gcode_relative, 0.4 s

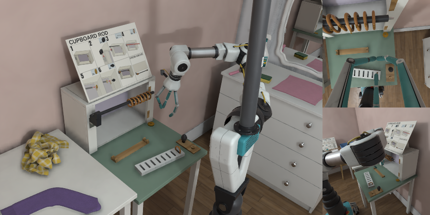R 527 -216 224, 27 -2 -96, -63 -76 -17, 37, tips 0 -6 200, 6 4 200, -53 31 199. Base. Camera -282 939 1133, 49 -68 -54, -79 -61 7

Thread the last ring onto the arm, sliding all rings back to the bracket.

G91 G1 X-57.8 Y11.4 Z-68.7 A0.5 B6.8 C-1.9 S36.6
